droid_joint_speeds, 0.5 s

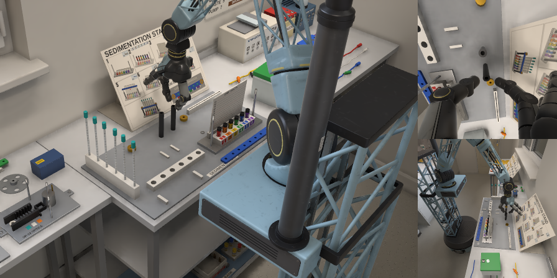R joints 33 38 19 112 -22 31 11, 655 -191 913, 5 -1 -100, 98 -18 5, 32, tips 0 -29 176, 30 125 157, 0 26 178, -30 125 157. Torso joints 543. Camera -419 969 1952, 49 -63 -60, -76 -65 6

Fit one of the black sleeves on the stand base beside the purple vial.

[-0.03, 0.06, -0.04, 0.00, -0.02, -0.06, 0.02, 0.87, 0.000, 0.012, 0.000, 0.000, 0.000, 0.000, 0.000, -0.014, 0.000, 0.000, 0.000, 0.000, 0.000]
